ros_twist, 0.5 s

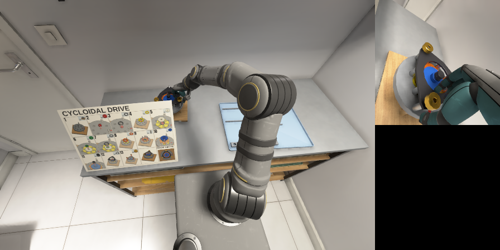R 539 138 131, 1 -2 -100, 66 75 0, 25, tips 12 13 104, 13 65 105, 5 36 62. Base. Head -6 57. Camera 10 152 689, 55 -6 -83, -10 -99 0

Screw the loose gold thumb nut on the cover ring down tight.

twist: {linear: {x: -0.012, y: -0.027, z: 0.002}, angular: {x: 0.02, y: 0.03, z: 0.00}}
gripper: {position: 0.026}
thumb: {thumb_x: 0.000, thumb_y: 0.000, thumb_z: 0.000}
index: {index_x: 0.000, index_y: 0.000, index_z: 0.000}
middle: {middle_x: 0.000, middle_y: 0.000, middle_z: 0.000}
cmd_vel: {linear: {x: 0.000, y: 0.000}, angular: {z: 0.000}}
head: {pan: 0.00, tilt: 0.00}
